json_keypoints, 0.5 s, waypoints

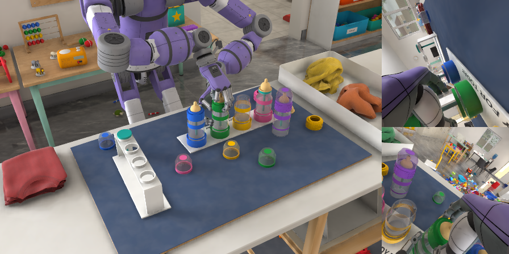R 462 64 143, -1 1 -100, 100 7 0, 50, tips 14 13 124, 24 78 125, 6 78 125, -10 43 56. L 453 63 73, 96 0 -28, 0 100 0, 51, tips 14 -13 124, 23 -79 125, 6 -80 125, -10 -43 56. Base. Camera 1401 -518 841, -73 36 -58, 47 88 -4
{"right": {"points": [463.1, 62.9, 262.6, 427.5, 61.5, 142.8, 497.4, 66.4, 142.4], "thumb": [14.4, 13.1, 124.4], "index": [23.8, 78.0, 125.4], "middle": [5.7, 78.3, 125.5], "ring": [-9.9, 43.0, 55.8]}, "left": {"points": [337.6, 62.8, 106.7, 452.9, 98.5, 73.5, 452.9, 27.5, 73.2], "thumb": [14.0, -13.4, 124.3], "index": [23.3, -79.2, 125.1], "middle": [6.2, -79.5, 125.2], "ring": [-9.9, -42.6, 56.1]}, "base": [0.0, 0.0, 0.000]}

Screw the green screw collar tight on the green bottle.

{"right": {"points": [462.9, 63.3, 263.6, 435.2, 68.3, 143.7, 489.9, 59.1, 143.5], "thumb": [16.4, 32.6, 121.4], "index": [22.8, 68.5, 124.4], "middle": [5.7, 68.9, 123.4], "ring": [-9.9, 43.0, 55.7]}, "left": {"points": [337.3, 62.8, 106.5, 452.6, 91.0, 73.3, 452.6, 35.0, 73.0], "thumb": [16.8, -41.4, 118.3], "index": [22.3, -66.1, 123.2], "middle": [5.6, -66.2, 121.9], "ring": [-9.8, -41.9, 56.7]}, "base": [0.0, 0.1, 0.000]}
